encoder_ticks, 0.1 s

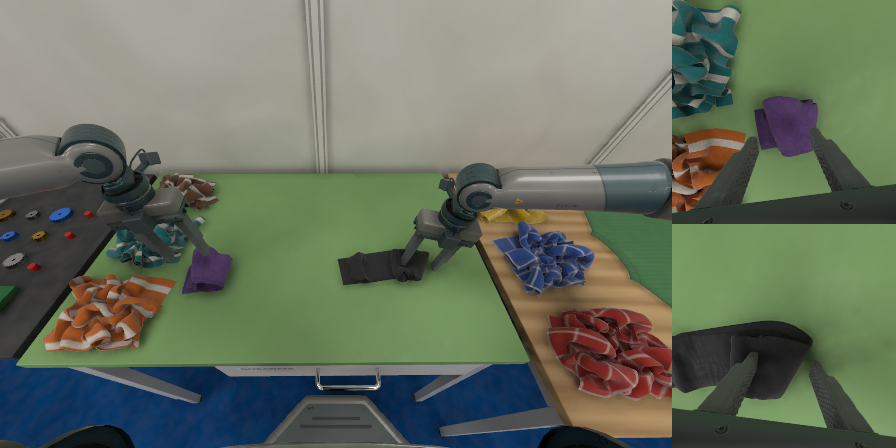R joints 92 53 -108 124 -96 67 -101, 492 -219 821, 2 16 -99, -13 -98 -16, 70. L joints 103 69 -106 128 93 -80 66, 463 342 905, 2 -8 -100, 14 -99 8, 70. Torso joints 648. Base. Head 0 48. Camera 133 1 1371, 67 0 -75, 0 -100 0
3094,2646,824,3462,950,2811,904,70,3224,2834,843,3500,3109,1138,2798,70,648,0,0,2048,2049,2594

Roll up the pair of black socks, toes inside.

3090,2643,822,3460,945,2810,906,70,3224,2833,843,3499,3110,1138,2798,70,648,0,0,2048,2049,2594
